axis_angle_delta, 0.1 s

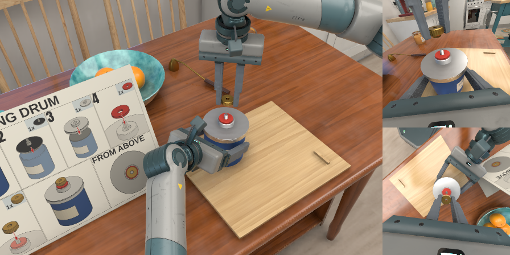R 614 -388 186, -1 0 -100, 90 43 -1, 28. L 609 -383 63, -2 -88 -47, -100 2 0, 103. Camera 284 215 786, 41 -57 -71, -82 -58 -1

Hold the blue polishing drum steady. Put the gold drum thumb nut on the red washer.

right position: 0.0 -0.1 0.0; rotation: 0.02 0.05 -1.00 0.1; gripper: 1.8
left position: 0.0 0.0 0.0; gripper: 9.3
